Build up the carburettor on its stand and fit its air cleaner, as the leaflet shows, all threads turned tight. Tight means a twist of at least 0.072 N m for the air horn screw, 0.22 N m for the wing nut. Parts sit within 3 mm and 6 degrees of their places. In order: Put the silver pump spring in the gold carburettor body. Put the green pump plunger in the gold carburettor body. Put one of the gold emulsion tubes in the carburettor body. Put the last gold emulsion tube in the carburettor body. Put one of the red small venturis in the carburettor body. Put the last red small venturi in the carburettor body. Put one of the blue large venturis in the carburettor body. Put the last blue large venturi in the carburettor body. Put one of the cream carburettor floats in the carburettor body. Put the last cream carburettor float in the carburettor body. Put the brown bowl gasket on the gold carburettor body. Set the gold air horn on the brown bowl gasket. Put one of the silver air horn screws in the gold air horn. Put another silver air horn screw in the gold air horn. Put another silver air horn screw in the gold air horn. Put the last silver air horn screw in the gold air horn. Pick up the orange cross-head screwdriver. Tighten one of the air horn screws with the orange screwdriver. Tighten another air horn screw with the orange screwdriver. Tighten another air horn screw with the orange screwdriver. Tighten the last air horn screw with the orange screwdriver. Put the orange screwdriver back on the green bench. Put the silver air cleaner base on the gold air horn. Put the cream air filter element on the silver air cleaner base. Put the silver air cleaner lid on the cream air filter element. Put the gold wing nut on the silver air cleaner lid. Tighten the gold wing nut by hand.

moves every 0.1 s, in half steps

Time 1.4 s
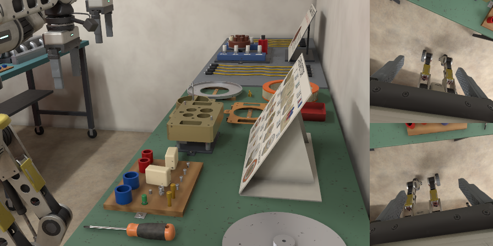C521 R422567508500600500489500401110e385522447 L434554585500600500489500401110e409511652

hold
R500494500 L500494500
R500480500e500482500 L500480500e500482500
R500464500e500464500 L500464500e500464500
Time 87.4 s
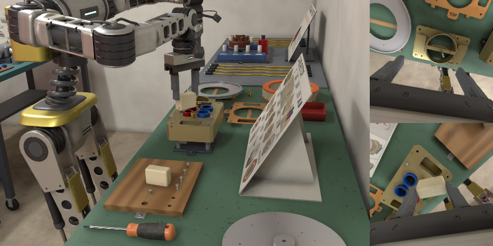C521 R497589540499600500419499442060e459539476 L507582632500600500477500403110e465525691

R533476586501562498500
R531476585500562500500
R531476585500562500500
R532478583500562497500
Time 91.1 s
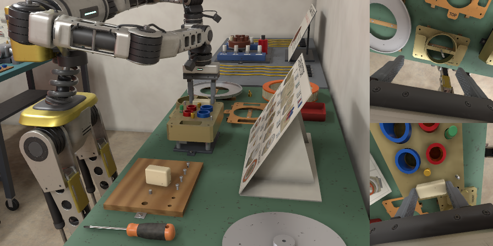C521 R510606574500600500403500524060e471547513 L507582632500600500477500403110e465525691

hold
hold
R500492500
R500470500
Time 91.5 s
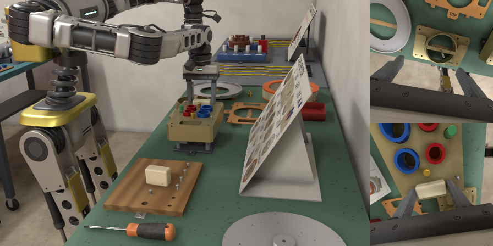C521 R509606574500600501403500523066e471547513 L507582632500600500477500403110e465525691

R499450494500498500500
R490444471498488499500
R480452445500478500496
R474480424500468500500
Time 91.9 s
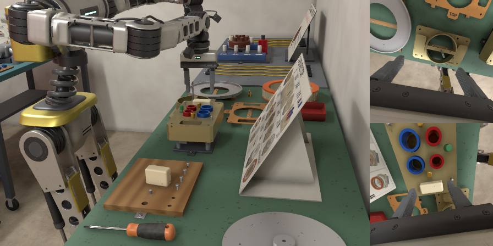C521 R507595568501600500401501515066e471541505 L507582632500600500477500403110e465525691

R467506411500460500500
R465514407499458502500
R465516407499458502500
R465516407499458502496
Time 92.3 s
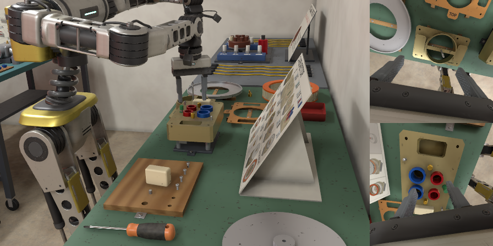C521 R500597547501600500401501483062e464542485 L507582632500600500477500403110e465525691

R465516407499460502500
R465514407499460502496
R465514407500458503500
R465514407502458501495
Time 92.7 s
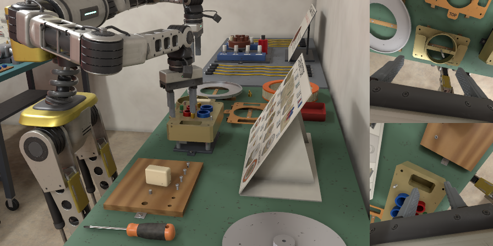C521 R493600527500600500412500453054e451542467 L507582632500600500477500403110e465525691

R464516406500458500500
R465516407497458500500
R465514407499458502496
R465514407500458500500
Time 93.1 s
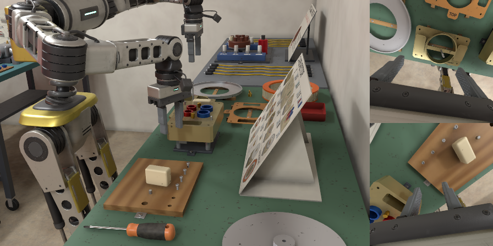C521 R485603506500600500431500428045e434541455 L507582632500600500477500403110e465525691

R465516407500458500496
R467516408499458502500
R470518416499462502500
R481530448500476500500
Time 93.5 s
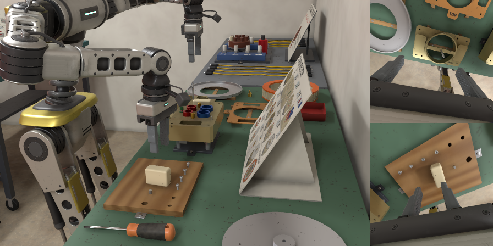C521 R478607485500600500456500410041e418539448 L507582632500600500477500403110e465525691

R491538477498490499500
R498526493
hold
hold
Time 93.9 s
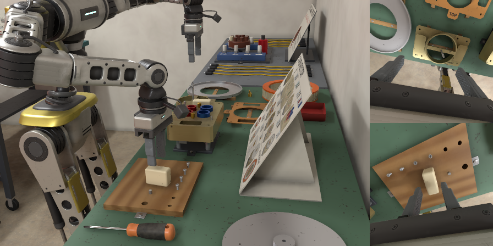C521 R477612482500600500460500408041e415541447 L507582632500600500477500403110e465525691

R502502501
R502514501502498501500
R502528501502496501500
R502534501
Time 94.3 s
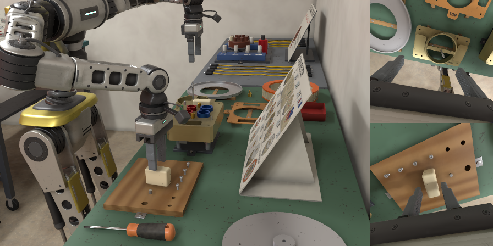C521 R477617483500600501462500408041e416542448 L507582632500600500477500403110e465525691

R502532501500498500500
R500520500
hold
hold
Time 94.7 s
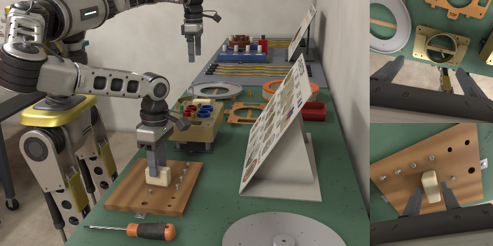C521 R477620483500600501463500407041e417544448 L507582632500600500477500403110e465525691

R500498500498500499496
hold
R500500500
R500500500500500500496
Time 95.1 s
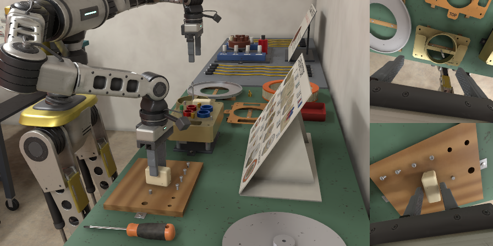C521 R477620483500600500463500407032e417543448 L507582632500600500477500403110e465525691

hold
R500500500500500500496
hold
R500500500500500500496
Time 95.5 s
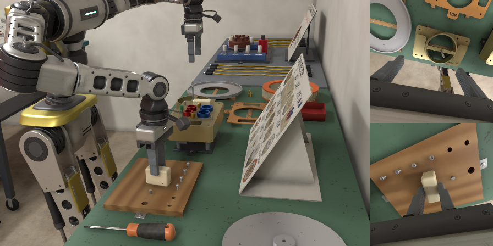C521 R477620483500600500463500407028e417543448 L507582632500600500477500403110e465525691

hold
R500500500500500500496
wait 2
R505478509500498500500
R512454526e519482502
R525448554502496501500
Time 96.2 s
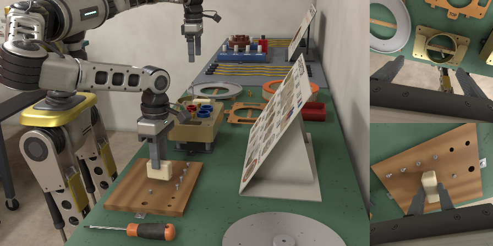C521 R478615485500600500463500407028e419542448 L507582632500600500477500403110e465525691

R536452576502494501500
R540454584500492500500
R541454585500492500500
R540454587500494500500
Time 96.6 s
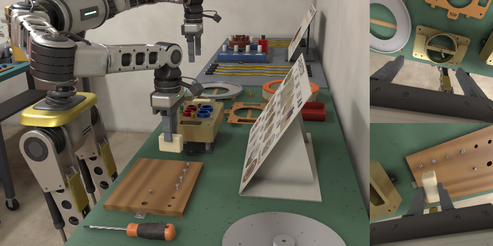C521 R486604503500600500469500405028e434541454 L507582632500600500477500403110e465525691

R543454587500494500500
R541454588500492500500
R540456584500492500500
R536466576501494498500
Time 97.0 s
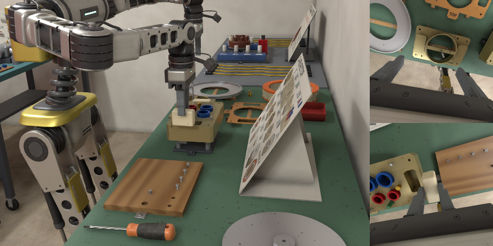C521 R495594523500600500474500404028e450538466 L507582632500600500477500403110e465525691

R529484563501494498500
R516512537
R505532512e510508513
R500526500
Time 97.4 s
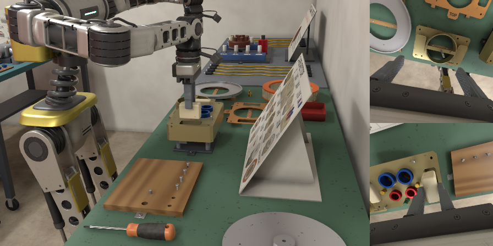C521 R499596532500600500476500403028e457538473 L507582632500600500477500403110e465525691

R501510498500500500500
hold
hold
hold
R498502499
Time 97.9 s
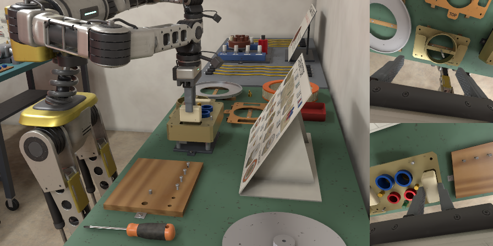C521 R499597531500600500476500403028e457539473 L507582632500600500477500403110e465525691

R497506497
R498508499
R500510500
R500512500
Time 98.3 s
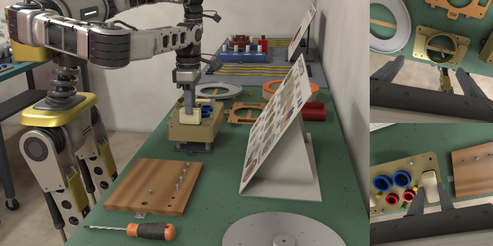C521 R499599531500600500476500403028e456540473 L507582632500600500477500403110e465525691

R500512500
R500510500
R500510500
R500510500
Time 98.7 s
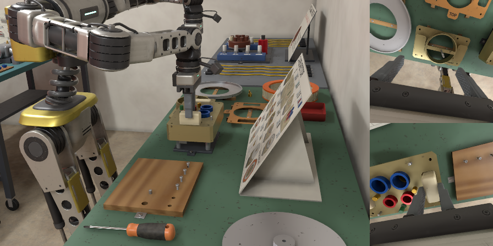C521 R499601531500600500476500403028e456541473 L507582632500600500477500403110e465525691

R500512500
R500512500
R500510500
R500510500
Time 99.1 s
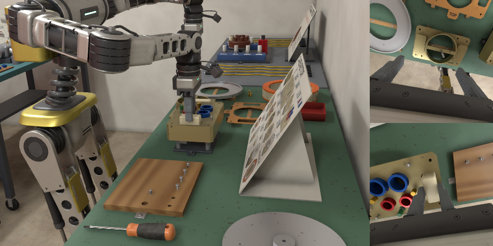C521 R499604531500600500476500403028e456542473 L507582632500600500477500403110e465525691

R500512500
R500512500
R500508500
hold
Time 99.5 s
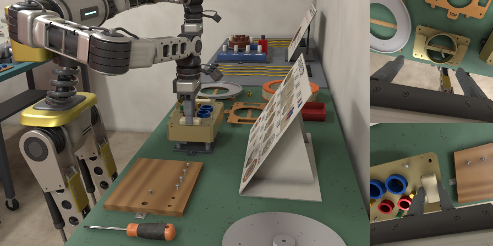C521 R499606531500600500476500403028e456543474 L507582632500600500477500403110e465525691

hold
R500500500500500500510 L513518490500500500493
R500496500500500500506 L526536480500500500482
R501474498 L538554472
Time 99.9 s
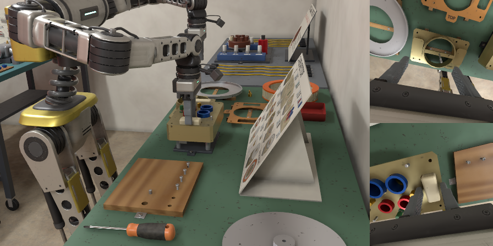C521 R499605531500600500476500403033e456543474 L511587629500600500477500403092e468525689

R498450490 L548564467500502500488
R485454459500500500497 L550568464e555500452
R471472425 L550568464500500500489e553508451
R464486408502500501497 L552566462e550516448
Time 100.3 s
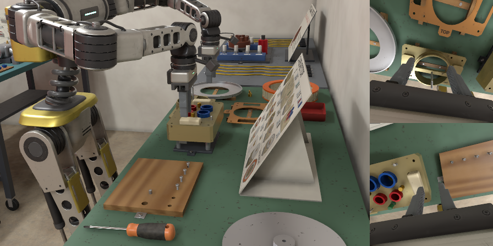C521 R495596520500600500476500403027e450538466 L522602621499600500476500403069e480527679

R465492404 L550570464498502499488
R463496403500500500497 L550570464
R463494403 L548564464500500500497
R463496403499500502497 L534554474
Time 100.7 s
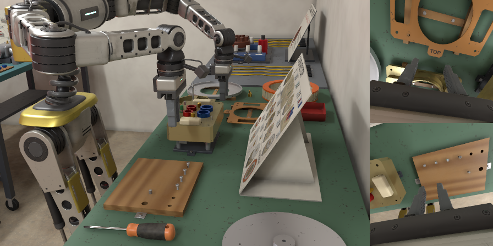C521 R487595498501600500476501403021e433537453 L532617613499600500475500403054e490532666

R467500411 L521542487
R475514438 L509522495
R487528469
R496524486
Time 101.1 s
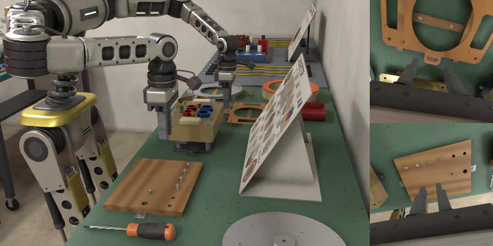C521 R483599486500600500476500403022e422537449 L534621612499600500475500403054e492535662

L502500501
hold
hold
L495510496
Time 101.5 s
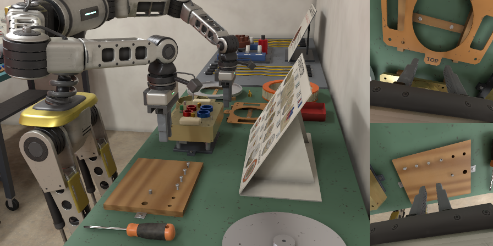C521 R483599486500600500476500403022e421537449 L534621612500600500475500403054e492535662

L491520492500502500500
L492526494
L497526497
L500526500
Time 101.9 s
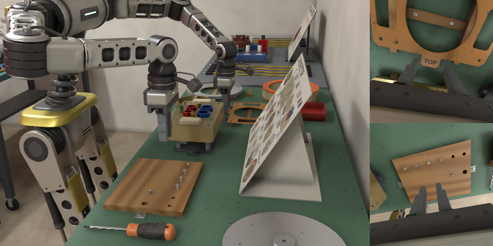C521 R483599486500600500476500403022e421537449 L533627611499600500475500403054e493538661

L502524501
L502514501
hold
hold
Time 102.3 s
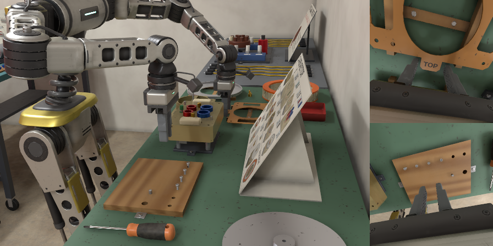C521 R483599486500600500476500403022e421537449 L533630611500600500474500403054e493540660

L500500500500500500493
hold
L500500500500500500493
hold
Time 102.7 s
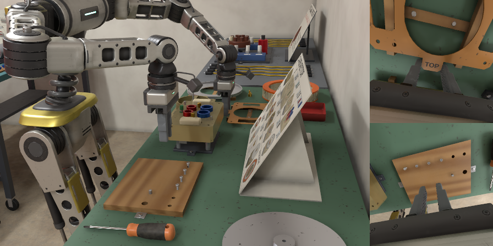C521 R483599486500600500476500403022e421537449 L533630611500600500474500403040e493540660

L500500500500500500493
hold
L500500500500500500493
L500500500500500500504
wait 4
L500488500
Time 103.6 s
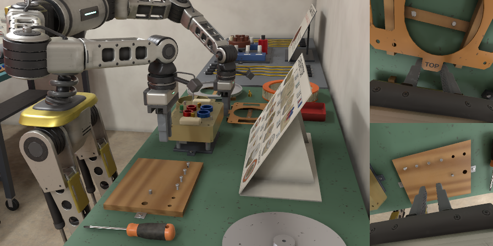C521 R483599486500600500476500403022e421537449 L533629611499600500474500403039e493540660

L500474500
L500456500
L498438499
L498418496e493456518
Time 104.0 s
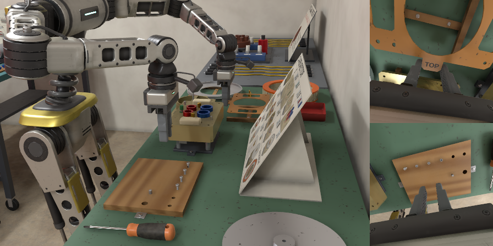C521 R483599486500600500476500403022e421537449 L533618611500600500474500403039e492535662

L495406493
L478410477500498500500
L459426456
L444448439
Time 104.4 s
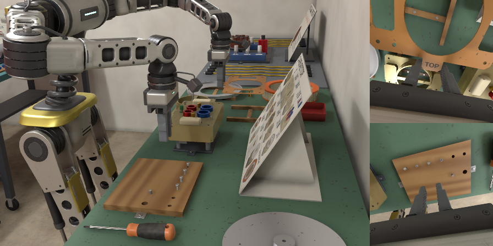C521 R483599486500600500476500403022e421537449 L527600604500600500475500403039e491526664

L435466428
L432476426
L432478426e518480456
L432478426e519480448
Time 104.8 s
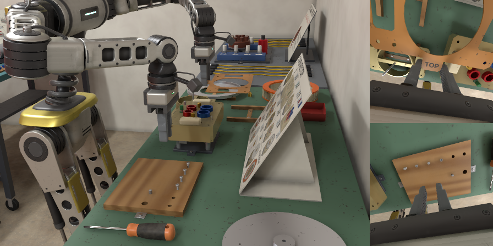C521 R483599486500600500476500403022e421537449 L512594588500600500475500403039e494522657

L429476426e519484443
L429476426e517482439
L432476426
L432476426500498500500
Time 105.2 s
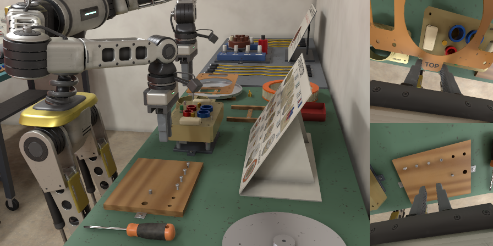C521 R483599486500600500476500403022e421537449 L496589571500600500475500403039e498518643

L433480427
L443494437
L455512450
L473534470
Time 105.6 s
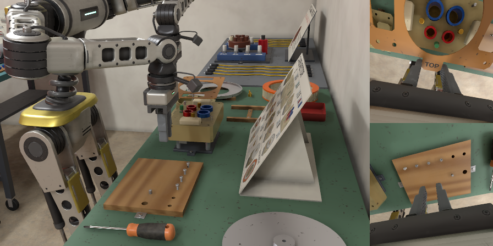C521 R483599486500600500476500403022e421537449 L485589558500600501476501403039e500517628

L490548490
L498552499
L500544500e502518494
L500526500e501506498
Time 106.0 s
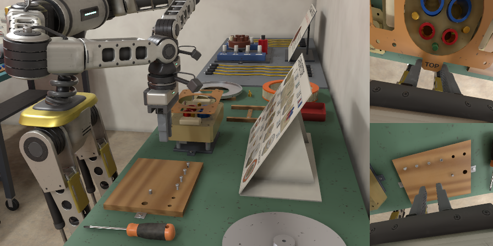C521 R483599486500600500476500403022e421537449 L484599558500600500476500403039e501523624

hold
hold
hold
L497508497
L494516495501502498500
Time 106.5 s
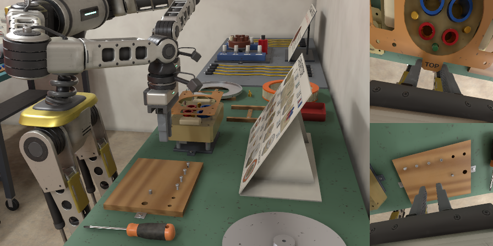C521 R483599486500600500476500403022e421537449 L484600557500600500476500403039e501523624

L495512496
hold
hold
L500500500
L500504500
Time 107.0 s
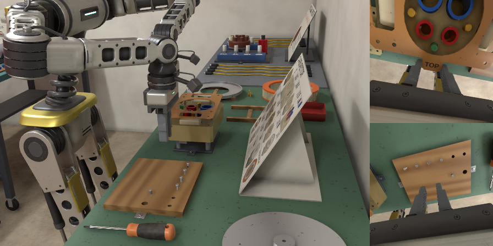C521 R483599486500600500476500403022e421537449 L483602557500600501475501403039e501524623

L500510500
L500512500
L500510500
L500510500
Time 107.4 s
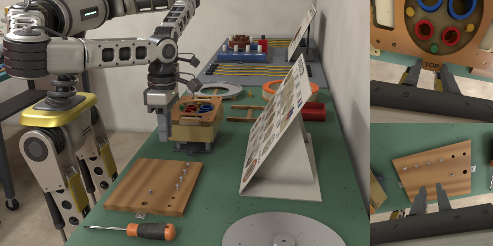C521 R483599486500600500476500403022e421537449 L483604557500600501475501403039e501525622

L500512500
L500512500
L500512500
L500514500
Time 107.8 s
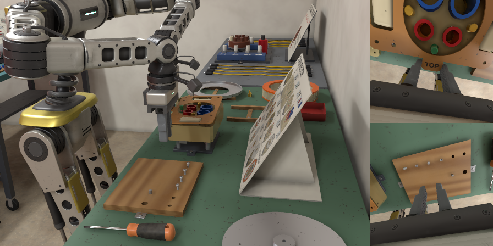C521 R483599486500600500476500403022e421537449 L483606557501600502475502403039e501527621

L501512498
L501508498
hold
hold
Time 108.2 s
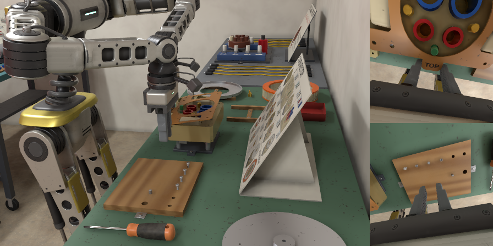C521 R483599486500600500476500403022e421537449 L483608557501600501475501403039e501527622

hold
L500500500
L500496500
hold
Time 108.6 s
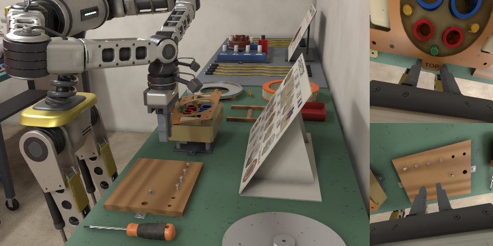C521 R483599486500600500476500403022e421537449 L483607557500600501475501403039e501527622

L503496500
L503502500
L503508500
L500508500
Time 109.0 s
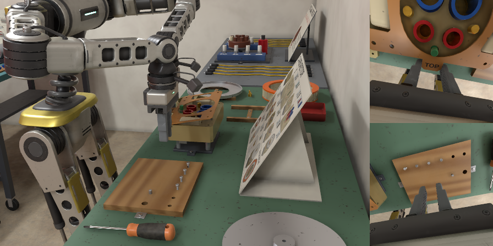C521 R483599486500600500476500403022e421537449 L484608557501600501475501403039e501527622

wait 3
R500500500
hold
hold
L500502500
L500498500
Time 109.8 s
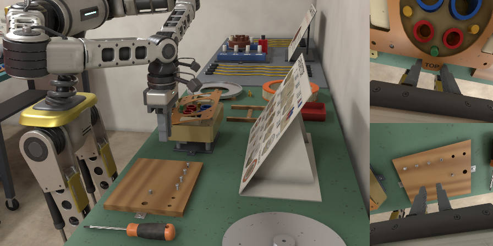C521 R483599486500600500476500403022e421537449 L484608557501600501475501403039e501527622

L499496502
L497496500
L496500499
L498506499
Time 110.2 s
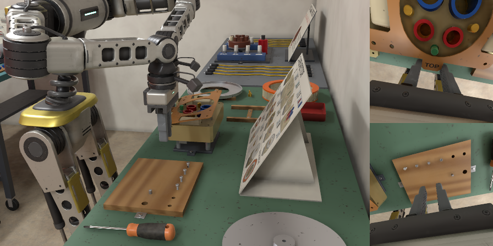C521 R483599486500600500476500403022e421537449 L483607557500600501475501403039e501527622

L500508500
L500506500
hold
hold
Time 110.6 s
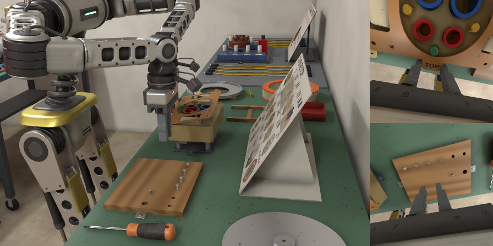C521 R483599486500600500476500403022e421537449 L483608557501600501475501403039e501528622

hold
L499502502
hold
L500502500
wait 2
L500502500502500501511
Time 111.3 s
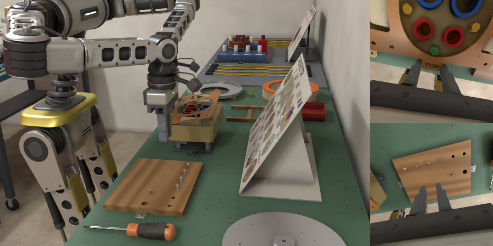C521 R483599486500600500476500403022e421537449 L483608557501600501475501403039e501528622

hold
hold
hold
L500492500
